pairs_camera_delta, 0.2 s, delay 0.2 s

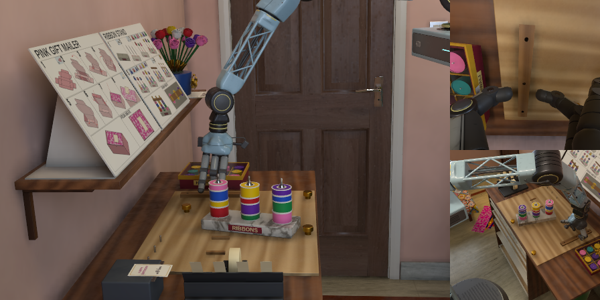R -30 109 2074, -4 97 24, -12 23 -96, 41, tips 0 -35 158, 30 125 157, 0 30 160, -30 125 157. Camera 680, -4 -97 -25

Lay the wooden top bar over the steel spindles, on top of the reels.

position x=-1 y=+30 z=+7 rotation rx=+0.0 ry=+0.0 rz=+0.1 grip=+1 thumb thumb_x=+0 thumb_y=+1 thumb_z=+0 index index_x=+0 index_y=-1 index_z=+0 middle middle_x=+0 middle_y=+2 middle_z=+1 ring ring_x=+0 ring_y=-1 ring_z=+1
